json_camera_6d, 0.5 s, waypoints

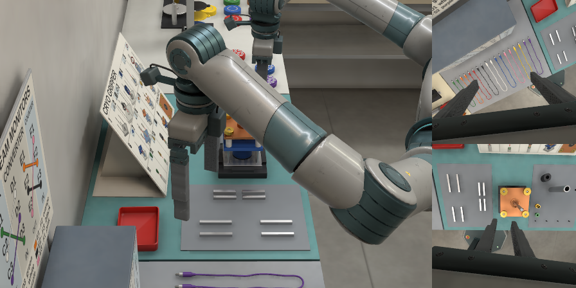R 114 -128 1820, -1 82 58, 13 -57 81, 34. L -32 73 1223, -1 82 58, 34 -54 77, 128. Base. Camera 1979, 1 -82 -58
{"right": {"position": [0.114, -0.128, 1.820], "rotation": [-0.992, -0.085, 0.095, 0.127, -0.572, 0.810], "gripper": 0.034}, "left": {"position": [-0.032, 0.073, 1.223], "rotation": [-0.941, -0.202, 0.272, 0.339, -0.542, 0.769], "gripper": 0.128}, "base": [0.000, 0.000, 0.000]}

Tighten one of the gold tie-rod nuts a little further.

{"right": {"position": [0.113, -0.049, 1.875], "rotation": [-0.994, -0.074, 0.082, 0.110, -0.574, 0.811], "gripper": 0.034}, "left": {"position": [-0.032, 0.074, 1.223], "rotation": [-0.941, -0.203, 0.271, 0.339, -0.541, 0.770], "gripper": 0.128}, "base": [0.000, 0.000, 0.000]}
